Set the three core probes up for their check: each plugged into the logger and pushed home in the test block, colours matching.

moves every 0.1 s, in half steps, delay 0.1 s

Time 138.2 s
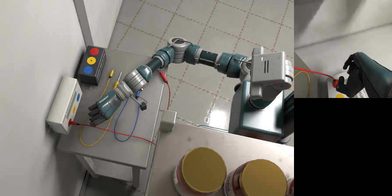C566 R455768348421556475484442420012t518528607i518565608m507544574r490540566l479539559e543785440

R502448498e498452498
R502450498e498454498
R502458498e500460498
R502458498e500458498
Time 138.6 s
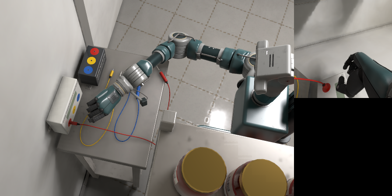C566 R455758348421556475484442420012t518528607i518565608m507544574r490540566l479539559e543775440

R501462496e500458500
R503472495e502466502
R502488498
hold
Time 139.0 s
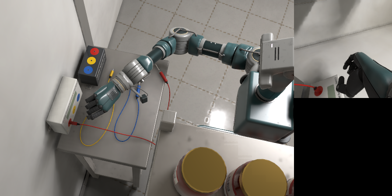C566 R455751348421556475484442420012t518528607i518565608m507544574r490540566l479539559e543767440

hold
hold
hold
R506500501509500504500e502506500
R509504504518498509500e502510498
